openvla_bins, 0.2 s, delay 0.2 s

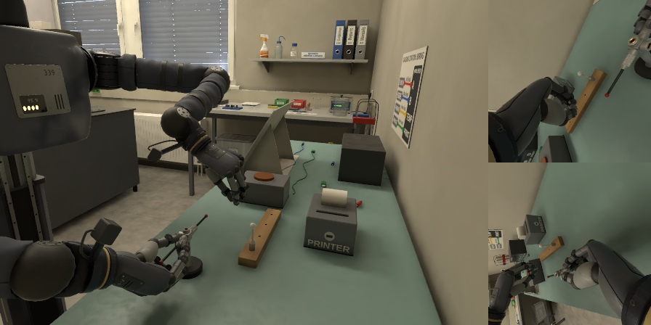R -123 154 564, 29 -28 91, 66 75 2, 4, tips 15 36 124, 23 54 125, 6 57 124, -10 40 59, -21 40 54. L -24 83 718, 31 83 46, -77 -6 63, 3, tips 16 -38 124, 24 -58 125, 6 -55 125, -9 -41 57, -21 -41 52. Camera 1244, 2 -96 -29

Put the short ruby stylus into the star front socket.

128 128 128 128 128 128 0 128 128 128 128 128 128 128 128 128 128 128 128 128 128 128 106 132 117 152 166 110 0 128 128 128 128 128 128 128 128 128 128 128 128 128 128 128
